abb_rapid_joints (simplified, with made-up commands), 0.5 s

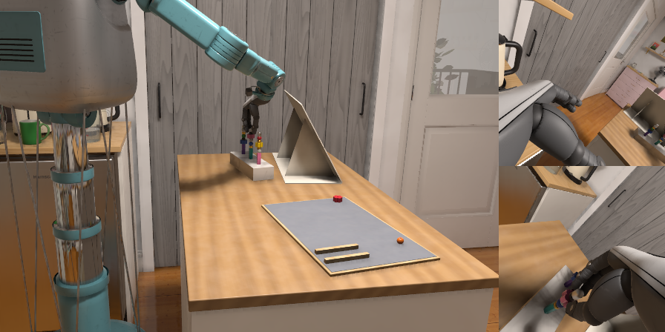R joints 5 56 -13 74 93 -57 -68, 387 -456 155, 0 -1 -100, 69 73 -1, 19, tips 15 30 124, 24 64 125, 7 64 126. L joints -19 29 20 111 96 -67 12, 325 252 299, -8 -92 -37, -99 4 12, 96, tips 15 12 123, 21 -106 124, 4 -106 125. Torso joints 586. Base. Camera -1132 -957 463, 91 31 -27, 32 -95 2
T_ROB_R: MoveAbsJ [5.3,55.8,-12.8,73.9,92.8,-56.6,-67.9], v10, fine, tool0;
T_ROB_R: g_MoveTo 18.6;
T_ROB_R: Set_thumb [14.7,30.1,124.3];
T_ROB_R: Set_index [23.8,63.7,125.4];
T_ROB_R: Set_middle [6.7,63.6,125.6];
T_ROB_L: MoveAbsJ [-19.1,29.1,20.1,110.6,95.7,-67.4,11.6], v10, fine, tool0;
T_ROB_L: g_MoveTo 96.0;
T_ROB_L: Set_thumb [15.2,12.0,123.1];
T_ROB_L: Set_index [21.2,-105.6,124.2];
T_ROB_L: Set_middle [4.1,-106.2,125.3];
Set_torso [585.6];
Set_base [0.0,0.0,0.0];

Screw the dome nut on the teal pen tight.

T_ROB_R: MoveAbsJ [39.6,44.1,-30.2,36.1,86.4,-93.4,-125.1], v400, fine, tool0;
T_ROB_R: Set_thumb [14.8,30.6,124.3];
T_ROB_R: Set_index [23.8,64.1,125.5];
T_ROB_R: Set_middle [6.7,63.2,125.6];
T_ROB_L: MoveAbsJ [-19.3,29.1,20.2,110.8,95.7,-67.4,11.6], v10, fine, tool0;
T_ROB_L: Set_thumb [15.1,11.9,123.1];
